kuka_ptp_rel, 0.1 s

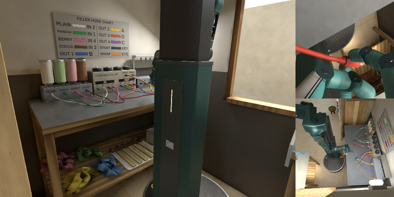R joints -97 -1 95 8 -79 151, 59 273 51, 23 -31 -92, 53 -75 39, 22, tips 0 29 106, 13 7 150, -12 7 150. Torso joints 792. Base. Camera -713 -464 298, 63 73 -25, 76 -65 1

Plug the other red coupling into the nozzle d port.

PTP_REL {A1 0.92, A2 0.51, A3 1.35, A4 0.43, A5 -3.41, A6 -4.76}
GRIP(7.3)
